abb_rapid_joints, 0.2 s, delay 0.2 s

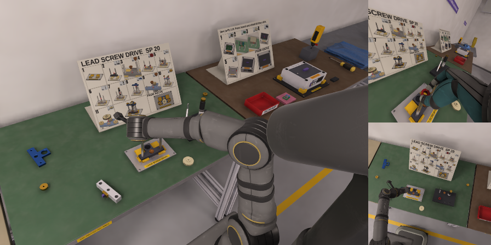R joints 13 12 36 107 -60 57 138, 532 49 147, 45 12 -88, 26 -97 0, 7, tips 14 26 104, 13 54 105, 5 37 56. Torso joints 497. Base. Camera -50 362 788, 57 -49 -66, -59 -80 9
MoveAbsJ [13.0,12.2,36.0,107.4,-60.3,56.9,138.1], vmax, fine, tool0;
g_MoveTo 6.6;
Set_thumb [14.0,26.3,104.2];
Set_index [12.9,53.6,105.0];
Set_middle [5.4,37.3,55.6];
Set_torso [497.2];
Set_base [0.0,0.0,0.0];

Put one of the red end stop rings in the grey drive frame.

MoveAbsJ [12.3,13.4,35.5,108.9,-62.4,56.0,141.1], vmax, fine, tool0;
g_MoveTo 0.0;
Set_thumb [14.6,30.2,103.1];
Set_index [13.4,49.4,103.9];
Set_middle [5.3,37.5,55.1];
Set_base [0.1,0.0,0.0];
